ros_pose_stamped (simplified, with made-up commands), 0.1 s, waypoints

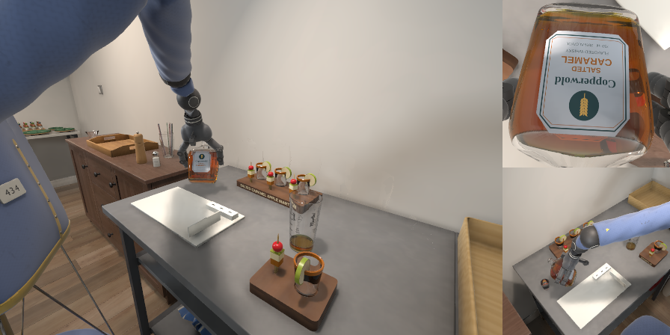R 634 197 130, 16 34 -93, -93 37 -3, 115, tips 0 -72 177, 15 65 178, -15 67 178. Base. Camera 529 -701 401, 31 90 -32, 95 -32 1
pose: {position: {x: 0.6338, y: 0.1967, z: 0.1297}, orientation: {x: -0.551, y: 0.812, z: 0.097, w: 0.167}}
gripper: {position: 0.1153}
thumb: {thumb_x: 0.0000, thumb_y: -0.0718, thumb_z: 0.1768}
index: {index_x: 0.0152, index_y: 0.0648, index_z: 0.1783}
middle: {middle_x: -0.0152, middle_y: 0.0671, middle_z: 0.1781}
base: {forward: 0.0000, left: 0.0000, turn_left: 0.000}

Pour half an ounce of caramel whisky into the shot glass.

pose: {position: {x: 0.5945, y: 0.2278, z: 0.1239}, orientation: {x: -0.569, y: 0.805, z: 0.092, w: 0.140}}
gripper: {position: 0.1003}
thumb: {thumb_x: 0.0000, thumb_y: -0.0404, thumb_z: 0.1768}
index: {index_x: 0.0152, index_y: 0.0391, index_z: 0.1780}
middle: {middle_x: -0.0152, middle_y: 0.0422, middle_z: 0.1781}
